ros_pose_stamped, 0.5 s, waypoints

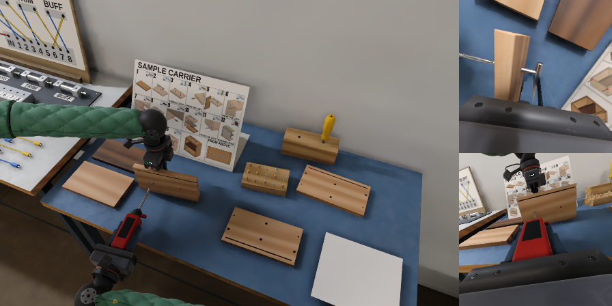R 496 224 53, 99 12 0, 12 -99 0, 42. L 708 232 62, -4 -2 -100, 99 13 -4, 11. Base. Camera 181 -216 931, 60 24 -76, 37 -93 0
right_pose: {position: {x: 0.4963, y: 0.2239, z: 0.0526}, orientation: {x: -0.705, y: -0.043, z: -0.707, w: 0.041}}
right_gripper: {position: 0.0418}
left_pose: {position: {x: 0.7083, y: 0.2322, z: 0.0625}, orientation: {x: -0.659, y: -0.752, z: 0.019, w: 0.007}}
left_gripper: {position: 0.0109}
base: {forward: 0.0000, left: 0.0000, turn_left: 0.000}

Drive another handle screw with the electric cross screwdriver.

right_pose: {position: {x: 0.4844, y: 0.1330, z: 0.0752}, orientation: {x: -0.704, y: -0.043, z: -0.708, w: 0.041}}
right_gripper: {position: 0.0318}
left_pose: {position: {x: 0.7082, y: 0.2306, z: 0.0629}, orientation: {x: -0.659, y: -0.752, z: 0.015, w: 0.008}}
left_gripper: {position: 0.0259}
